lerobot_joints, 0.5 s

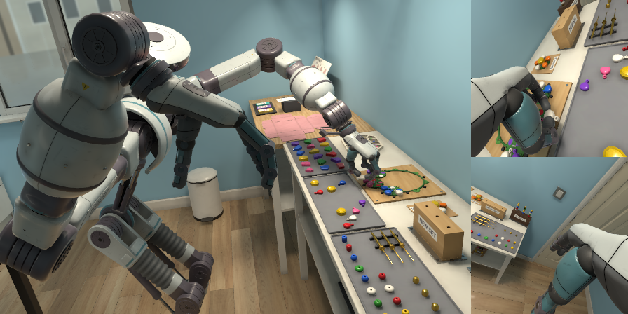R joints 16 82 65 97 87 -105 0, 475 -703 1299, 0 0 -100, 100 0 0, 119, tips 21 -14 152, 30 130 154, 6 130 155. L joints 138 33 -127 99 77 -30 41, 805 58 901, 0 1 -100, -82 57 1, 6, tips 24 -38 133, 27 -74 136, 9 -55 79. Torso joints 409. Camera 611 -1231 1546, -19 91 -37, 98 15 -13
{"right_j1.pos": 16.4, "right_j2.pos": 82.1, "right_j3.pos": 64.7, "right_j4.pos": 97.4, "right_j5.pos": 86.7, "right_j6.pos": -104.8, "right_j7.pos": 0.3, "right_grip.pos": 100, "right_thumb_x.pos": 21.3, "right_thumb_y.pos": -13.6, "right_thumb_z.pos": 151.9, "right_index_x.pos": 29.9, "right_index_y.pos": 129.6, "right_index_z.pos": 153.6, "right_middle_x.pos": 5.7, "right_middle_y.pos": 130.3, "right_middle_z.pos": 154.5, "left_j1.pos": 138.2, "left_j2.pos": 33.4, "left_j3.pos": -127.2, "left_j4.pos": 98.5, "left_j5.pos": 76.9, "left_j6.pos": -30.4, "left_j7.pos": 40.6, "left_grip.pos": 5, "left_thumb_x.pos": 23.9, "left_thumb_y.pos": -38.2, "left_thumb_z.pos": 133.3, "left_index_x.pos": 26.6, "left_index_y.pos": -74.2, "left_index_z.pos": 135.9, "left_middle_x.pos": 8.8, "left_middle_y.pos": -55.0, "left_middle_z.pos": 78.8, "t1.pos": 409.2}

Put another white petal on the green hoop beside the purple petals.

{"right_j1.pos": 16.4, "right_j2.pos": 82.1, "right_j3.pos": 64.7, "right_j4.pos": 97.3, "right_j5.pos": 86.7, "right_j6.pos": -104.8, "right_j7.pos": 0.2, "right_grip.pos": 100, "right_thumb_x.pos": 21.2, "right_thumb_y.pos": -13.5, "right_thumb_z.pos": 151.9, "right_index_x.pos": 30.0, "right_index_y.pos": 129.5, "right_index_z.pos": 153.6, "right_middle_x.pos": 5.7, "right_middle_y.pos": 130.2, "right_middle_z.pos": 154.5, "left_j1.pos": 123.1, "left_j2.pos": 38.1, "left_j3.pos": -106.1, "left_j4.pos": 85.7, "left_j5.pos": 105.9, "left_j6.pos": -41.1, "left_j7.pos": -19.4, "left_grip.pos": 0, "left_thumb_x.pos": 24.9, "left_thumb_y.pos": -45.9, "left_thumb_z.pos": 130.2, "left_index_x.pos": 27.6, "left_index_y.pos": -67.6, "left_index_z.pos": 132.6, "left_middle_x.pos": 8.8, "left_middle_y.pos": -55.1, "left_middle_z.pos": 78.7, "t1.pos": 409.7}
